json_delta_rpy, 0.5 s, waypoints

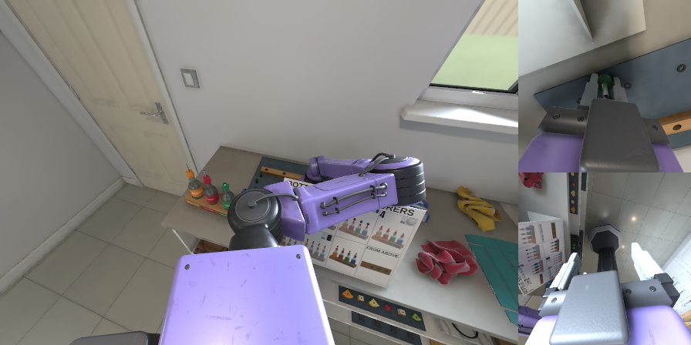R 483 -73 433, 0 0 -100, 0 -100 0, 94. L 302 531 24, -17 -12 -98, -61 79 1, 26. Base. Head 85 46. Camera 57 80 703, 6 70 -72, 100 -9 0

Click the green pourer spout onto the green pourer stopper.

{"right": {"position": {"x": 0.0, "y": 0.2, "z": 0.0}}, "left": {"position": {"x": -18.9, "y": 9.0, "z": 35.5}, "rotation": {"roll": 0.0, "pitch": 0.0, "yaw": 1.0}, "grip": 0.01}, "base": {"forward": 0.1, "left": -0.1, "turn_left": 0.0}, "head": {"pan": -0.1, "tilt": 0.0}}
